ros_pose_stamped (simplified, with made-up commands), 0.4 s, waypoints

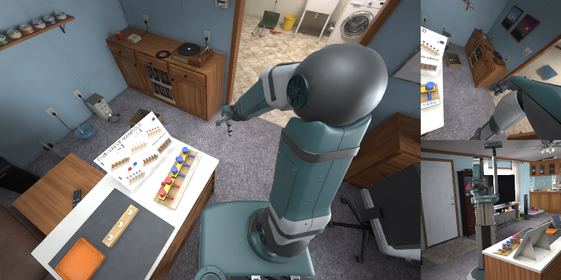R 519 94 1244, 0 0 -100, 99 17 0, 96, tips 15 -12 123, 24 106 124, 6 106 125. Base. Head 0 56. Camera 11 173 1864, 56 0 -83, 0 -100 0
pose: {position: {x: 0.5193, y: 0.0935, z: 1.2439}, orientation: {x: 0.646, y: 0.764, z: 0.001, w: 0.000}}
gripper: {position: 0.0960}
thumb: {thumb_x: 0.0151, thumb_y: -0.0121, thumb_z: 0.1230}
index: {index_x: 0.0241, index_y: 0.1055, index_z: 0.1243}
middle: {middle_x: 0.0062, middle_y: 0.1064, middle_z: 0.1253}
base: {forward: 0.0000, left: 0.0000, turn_left: 0.000}
head: {pan: -0.001, tilt: 0.980}

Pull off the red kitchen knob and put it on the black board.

pose: {position: {x: 0.5193, y: 0.0931, z: 1.2439}, orientation: {x: 0.648, y: 0.762, z: 0.003, w: 0.003}}
thumb: {thumb_x: 0.0150, thumb_y: -0.0120, thumb_z: 0.1231}
index: {index_x: 0.0237, index_y: 0.1056, index_z: 0.1243}
middle: {middle_x: 0.0061, middle_y: 0.1064, middle_z: 0.1253}
base: {forward: 0.0000, left: 0.0000, turn_left: 0.252}
head: {pan: -0.004, tilt: 0.980}
